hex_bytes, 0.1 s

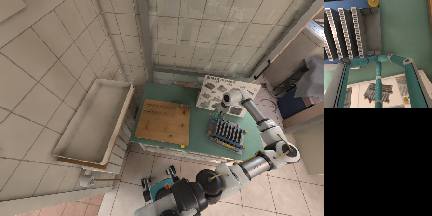R 429 913 439, 0 100 0, -50 0 86, 0, tips 0 -7 198, 6 1 198, -4 5 198. Base. Camera 988, 0 86 50, 100 0 0

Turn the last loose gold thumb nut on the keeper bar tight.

800800800800800800F858007E88068008008007F480A803800800800
